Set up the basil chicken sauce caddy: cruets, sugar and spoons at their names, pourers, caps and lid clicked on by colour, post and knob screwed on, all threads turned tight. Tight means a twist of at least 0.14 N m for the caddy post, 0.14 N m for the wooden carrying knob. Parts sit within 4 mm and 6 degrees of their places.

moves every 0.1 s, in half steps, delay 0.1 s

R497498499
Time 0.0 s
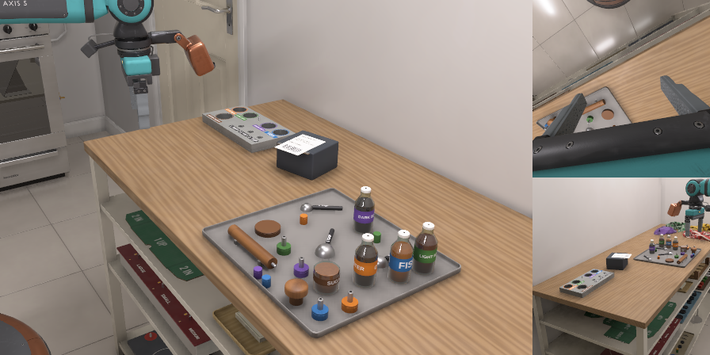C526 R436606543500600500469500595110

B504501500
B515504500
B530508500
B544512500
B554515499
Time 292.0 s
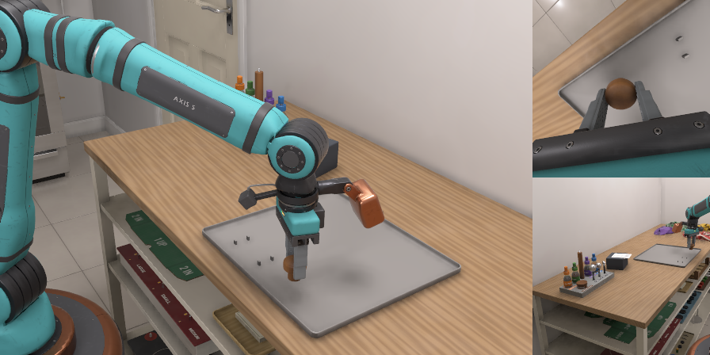C526 R512651484500600500472501596040

R481450675502436499500
R481454680503430501500
R481454680503426501500
R481456680501420502500
R481456680502418499500
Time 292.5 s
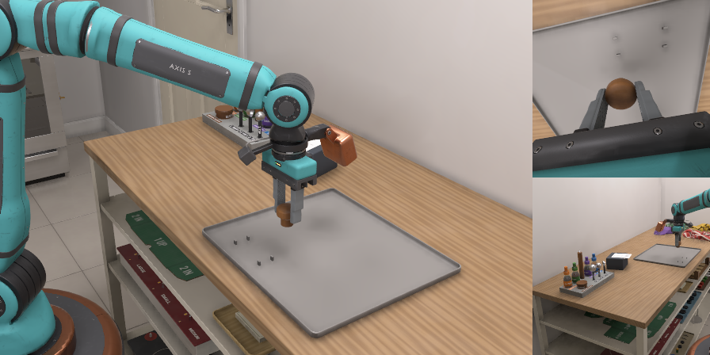C526 R509642516500600499434501575040

R480456683502414499500
R480454683503410501500
R480454683501408502500
R481456680501406502500
R481456680501404502500
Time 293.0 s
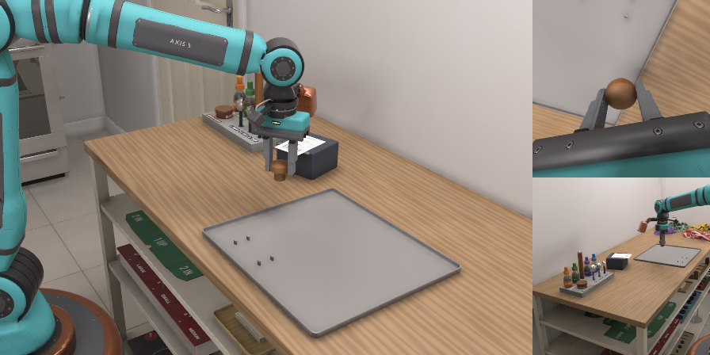C526 R506634550500600499404500527040

R481456680503402501500
R482456682503402501500
R482456682503402501500
R480456683502402499500
R479456681500402500500
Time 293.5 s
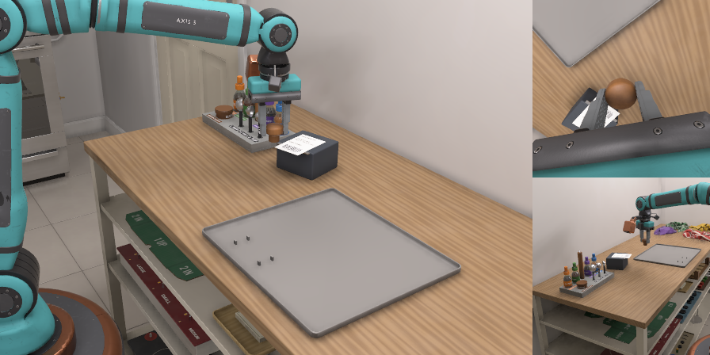C526 R503626584500600499406500465040

R479456681500404500500
R481456680501406502500
R483456681501408502500
R482456682501410502500
R482456682503414501500
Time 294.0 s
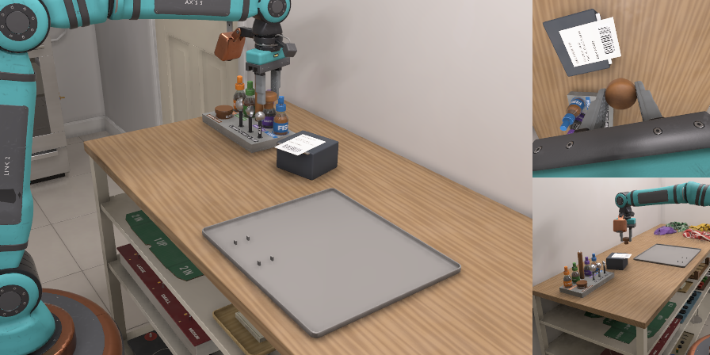C526 R500618617500600499444499417040

R481456680502418499500
R480456678502422499500
R480456678500426500500
R480456678500430500500
R482460677501436502500
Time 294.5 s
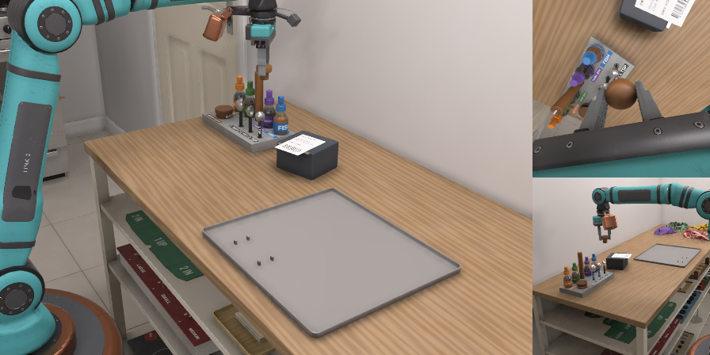C526 R497610652500600499493499400040

R482470666503446501500
R483484649503456501500
R487508612502468499500
R491526572
R496526536502490499500
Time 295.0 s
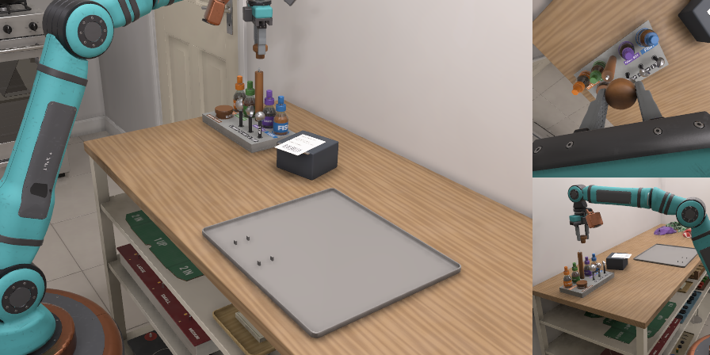C526 R494607680500600500525500403040

hold
R497506504
hold
hold
hold
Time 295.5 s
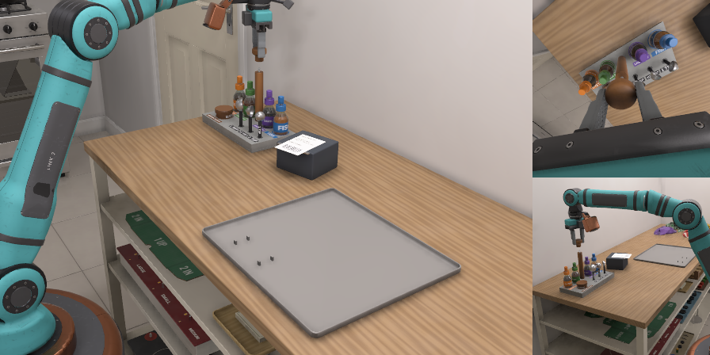C526 R494610684500600500528500404040

hold
hold
R500496496
R499496494
hold
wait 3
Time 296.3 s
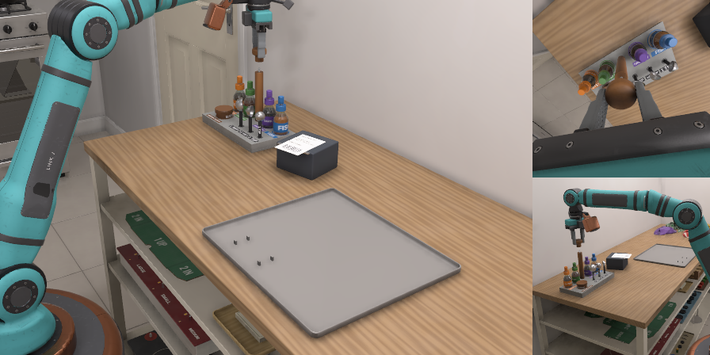C526 R494610683500600500528500404040

R498510496
R498522496
R498528496
R498528496
R498524496
R498522496
